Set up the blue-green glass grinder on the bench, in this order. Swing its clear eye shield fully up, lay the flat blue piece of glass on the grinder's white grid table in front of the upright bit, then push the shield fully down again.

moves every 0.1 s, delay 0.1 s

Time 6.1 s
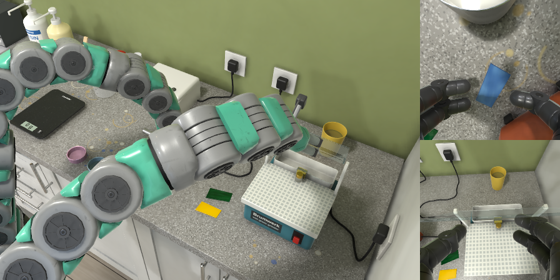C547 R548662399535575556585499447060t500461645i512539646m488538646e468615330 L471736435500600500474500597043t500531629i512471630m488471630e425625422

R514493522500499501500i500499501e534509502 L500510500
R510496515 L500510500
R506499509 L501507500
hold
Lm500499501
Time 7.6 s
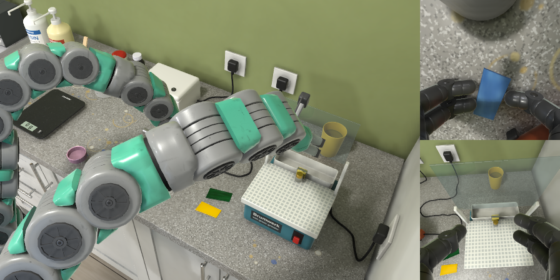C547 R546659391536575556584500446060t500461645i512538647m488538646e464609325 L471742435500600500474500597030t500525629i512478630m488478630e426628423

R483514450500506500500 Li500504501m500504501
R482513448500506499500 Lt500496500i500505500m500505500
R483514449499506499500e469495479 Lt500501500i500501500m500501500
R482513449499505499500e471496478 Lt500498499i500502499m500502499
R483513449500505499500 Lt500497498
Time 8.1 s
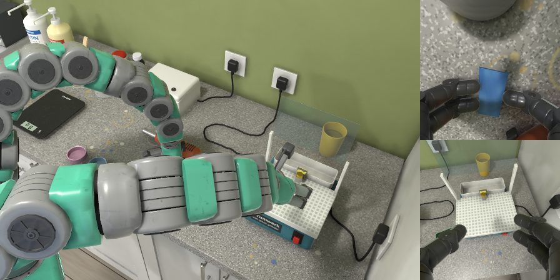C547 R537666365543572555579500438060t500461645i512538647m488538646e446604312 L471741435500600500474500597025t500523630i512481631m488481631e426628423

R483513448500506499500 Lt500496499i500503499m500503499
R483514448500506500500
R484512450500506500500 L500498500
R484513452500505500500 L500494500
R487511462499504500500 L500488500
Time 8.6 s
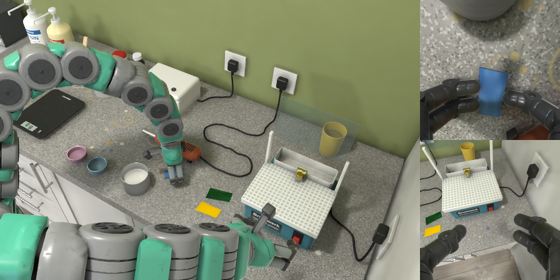C547 R528673339549569552573500431060t500461645i512538647m488538646e434603295 L471741435500600500474500597024t500523630i512482630m488482630e426628423

R491507472499503500500 L500483500t500495498i500504499m500504499
R496504484499502500500 L501479500
R499502493 L500476500t500494497i500505498m500505498
L499473500
L500471500t500492497i500506498m500506498
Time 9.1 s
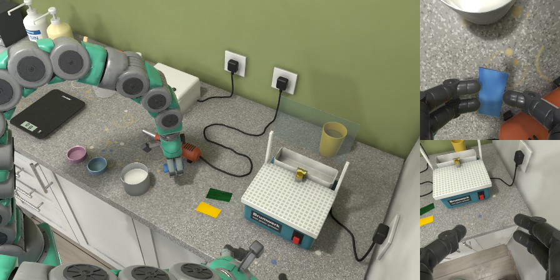C547 R523676327552569551570500428060t500461645i512538647m488538646e429603286 L471732435500600500474500597024t500523630i512482631m488482631e423623422

L501479500
hold
hold
L500500500
L500499500
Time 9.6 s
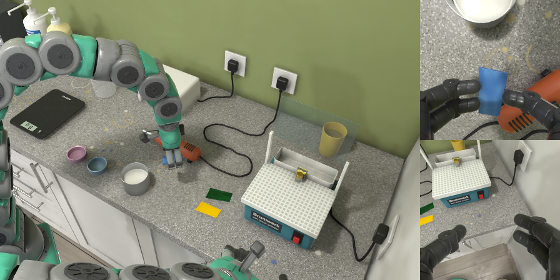C547 R523676327552569550570500428060t500461645i512538647m488538646e429603287 L471724435500600500474500597024t500523630i512482631m488482631e420620420

L504492497501501498500
L510483494502503495500
L517471489504505491500
L523463484506507488500
L530461480507510487500
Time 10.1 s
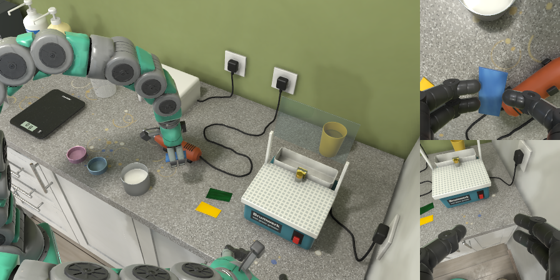C547 R523676327552569550570500428060t500461645i512538647m488538646e429603287 L475717433507600503478499597024t500523630i512482631m488482631e417616417

L535465477507512487500
L540472474506512487500
L544478472505513488500
L546484471505514491500
L547487471504515494500
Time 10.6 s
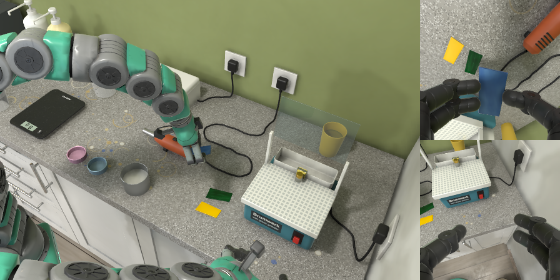C547 R523676327552569550570500428060t500461645i512538647m488538646e429603287 L497699419532594510499489599024t500523630i512482631m488482631e418610403

L549492471502515500500
L549497472501514505500
L544503475500513509500
L538505479499511511500
L534508481499509511500
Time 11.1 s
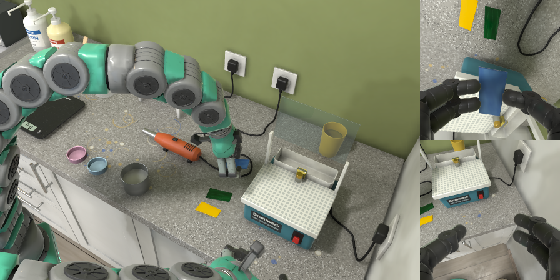C547 R523676327552569550570500428060t500461645i512538647m488538646e429603287 L518696405529596505522488597024t500523630i512481631m488482631e437614397

L531511482500509510500
L529512483500509508500
L529513484500508508500
R500500500 L529514485501508507500e544530482
L529516484501508506500e542532486
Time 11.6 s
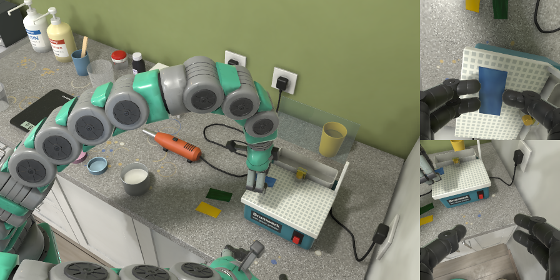C547 R523676327552569550570500428060t500461645i512538647m488538646e429603287 L534701396512599500539495592024t500523630i512481631m488482631e463628387

L525519487500507505500e536533492
R500500500 L518521489499506504500
L510520495500503503500
L504516498500501502500
L501510500
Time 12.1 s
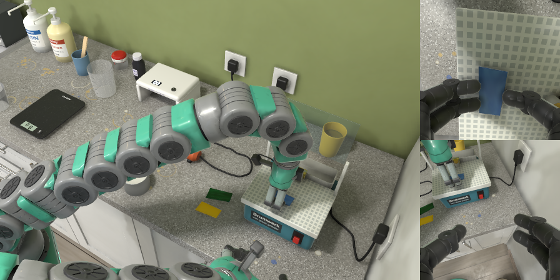C547 R523676327552569550570500428060t500461645i512538647m488538646e429603287 L545709389503600500550498587024t500523630i512481631m488482631e480643382

L500505501
hold
hold
L500502501500500501500t500496498i500504499m500503499
L500501501t500500499i500501500m500501500
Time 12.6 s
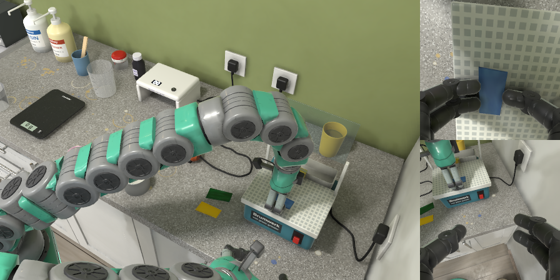C547 R523676327552569550570500428060t500461645i512538647m488538646e429603287 L545711389502600500550499587024t500523630i512481631m488482631e481644382

Lt500501500i500499500m500499500
L500499501t500502500i500498500m500498500
L500489501500500498500t500503500i500497500m500497500
L501477501501500495500t500504500i500495500m500495500
L503463503501500490500t500508500i500491500m500490500
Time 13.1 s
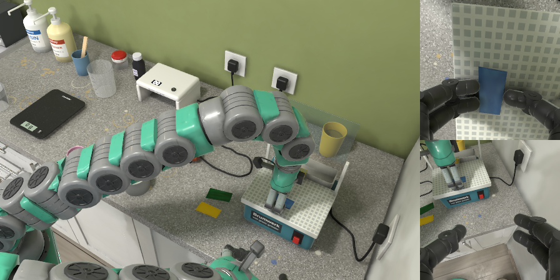C547 R523676327552569550570500428060t500461645i512538647m488538646e429603287 L545710389502600500550499587027t500524630i512480631m488481631e481644382

L505454505502500486500t500508501i500489500m500489500
L507449507503501484500t500506500m500491499
L510445508503501481500
L510448508503501481500
L509446509503501481500t500500499
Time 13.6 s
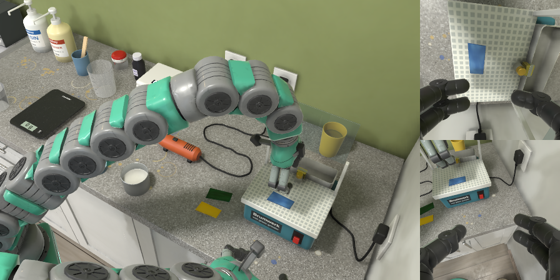C547 R523676327552569550570500428060t500461645i512538647m488538646e429603287 L549684393530595504548481586047t500533630i512468631m488469631e464624383

L510447509503501481500
L510447510503500480500
L512452512503500481500
L514456516502501483500
L517472524501501489500
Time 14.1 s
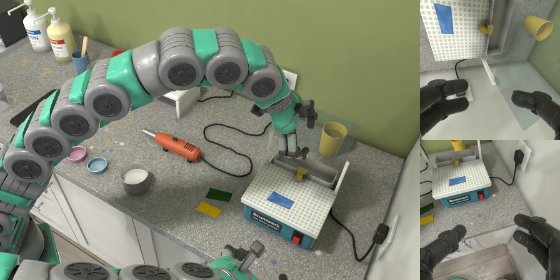C547 R523676327552569550570500428060t500461645i512538647m488538646e429603287 L555659397557582508540464584048t500533629i512468631m488468630e453615385

L519492529501500494500
L515513523
L508525513
L502527503
L499523499
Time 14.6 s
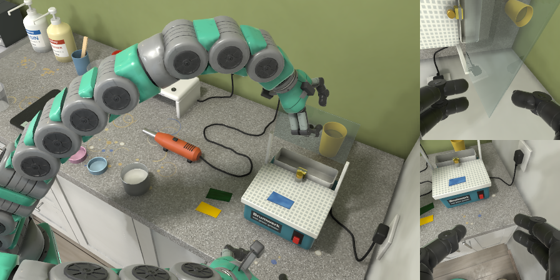C547 R523676327552569550570500428060t500461645i512538647m488538646e429603287 L563657408565575508537459583048t500533629i512468631m488468630e456618391

L498513498
hold
hold
L494499491
L488499480
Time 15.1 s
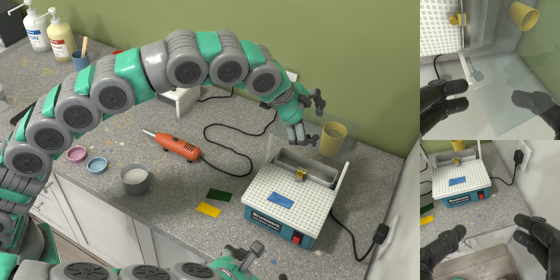C547 R523676327552569550570500428060t500461645i512538647m488538646e429603287 L562663407566575509537459583048t500533629i512468631m488468630e453617391

L482502471
L480507466t500499500
L479512464
L480519466
L483526470
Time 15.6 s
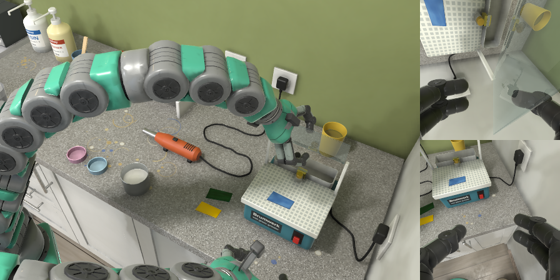C547 R523676327552569550570500428060t500461645i512538647m488538646e429603287 L554665393566575509536458583048t500533630i512468631m488468630e444612383

L485532474
L489535481
L492534487
L495525493
L497516497
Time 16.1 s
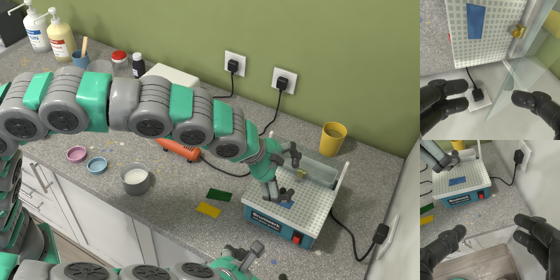C547 R523676327552569550570500428060t500461645i512538647m488538646e429603287 L546683381566575509536458583048t500533630i512468631m488468630e439614373

L499507499
hold
Lt500498500
hold
L499502500t500497500
L499494500
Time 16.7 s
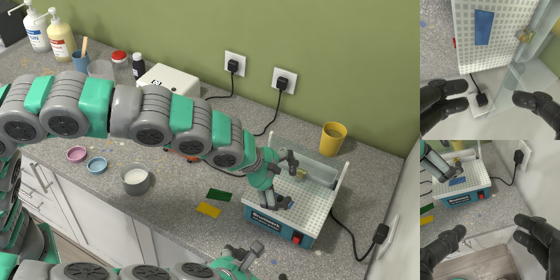C547 R523676327552569550570500428060t500461645i512538647m488538646e429603287 L546685380566575509537458583049t500534629i512468631m488468630e439615373

L497485499
L491474496t500499500
L484467491t500501500
L478464488
L474467486
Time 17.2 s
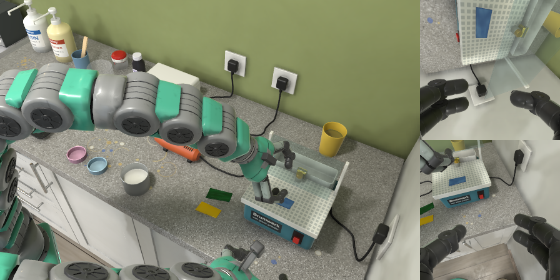C547 R523676327552569550570500428060t500461645i512538647m488538646e429603287 L541674378566575509536458583046t500532629i512468631m488468630e434610372

L474468486
L476470487
L482479490
L488486493
L494492496
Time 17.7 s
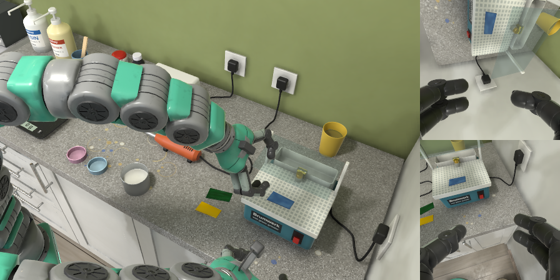C547 R523676327552569550570500428060t500461645i512538647m488538646e429603287 L529660372566575509536458583047t500532629i512468631m488468630e421602368

hold
hold
hold
hold
hold
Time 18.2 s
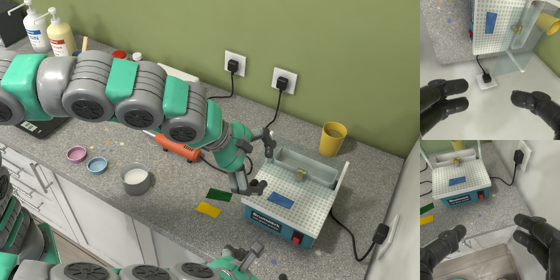C547 R523676327552569550570500428060t500461645i512538647m488538646e429603287 L528658371566575509537459583047t500532629i512468631m488468630e419601368

hold
hold
hold
hold
hold
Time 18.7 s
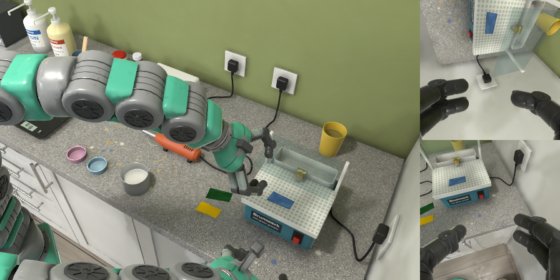C547 R523676327552569550570500428060t500461645i512538647m488538646e429603287 L528658371566575509537459583047t500532629i512468631m488468630e419601368

done
